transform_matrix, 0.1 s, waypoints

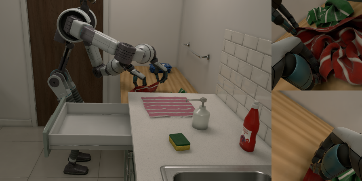R 706 -84 896, -9 0 -100, 100 -1 -9, 0, tips 22 52 152, 30 70 154, 6 69 153. L 544 -84 819, 3 -1 -100, -100 8 -3, 0, tips 22 -50 150, 30 -70 153, 6 -70 153. Base. Camera 396 -2076 1503, 6 94 -33, 100 -4 5
right matrix: 0.009 0.996 -0.086 0.706 1.000 -0.009 0.001 -0.084 0.000 -0.086 -0.996 0.896; gripper: 0.000; thumb: 0.022 0.052 0.152; index: 0.030 0.070 0.154; middle: 0.006 0.069 0.153
left matrix: -0.076 -0.997 0.032 0.544 -0.997 0.076 -0.009 -0.084 0.006 -0.033 -0.999 0.819; gripper: 0.000; thumb: 0.022 -0.050 0.150; index: 0.030 -0.070 0.153; middle: 0.006 -0.070 0.153
base: 0.000 0.000 0.000

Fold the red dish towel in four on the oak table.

right matrix: 0.005 0.997 -0.082 0.706 1.000 -0.005 0.000 -0.084 0.000 -0.082 -0.997 0.895; thumb: 0.022 0.057 0.150; index: 0.029 0.065 0.152
left matrix: -0.075 -0.997 0.033 0.544 -0.997 0.074 -0.008 -0.083 0.006 -0.033 -0.999 0.823; thumb: 0.022 -0.052 0.150; index: 0.030 -0.069 0.152
